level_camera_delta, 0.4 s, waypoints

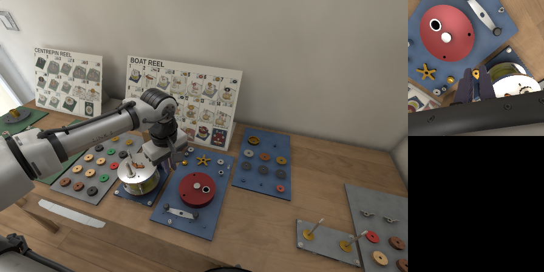R -102 470 365, 0 100 0, -74 0 -67, 12. Base. Head 18 43. Camera 602, 0 68 73, 100 0 0

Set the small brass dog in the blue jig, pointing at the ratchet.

R430502495500448500497 B500500500 E499500
